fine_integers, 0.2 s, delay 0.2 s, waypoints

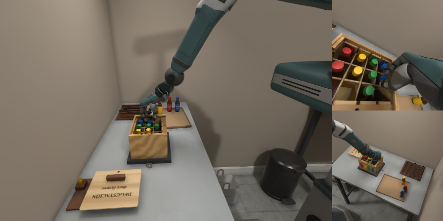R 321 581 912, 0 0 -100, 43 90 0, 12, tips 15 29 125, 15 66 126, 7 44 69. Base. Camera -320 537 1254, 91 -5 -42, -6 -100 -1
32150,58120,91192,6934,30622,49,1157,1494,2875,12495,1546,6639,12574,651,4425,6938,0,0,0

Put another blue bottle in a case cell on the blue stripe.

32225,58124,92949,6960,30606,-55,1267,1494,2675,12495,1447,6632,12567,651,4425,7138,0,0,0
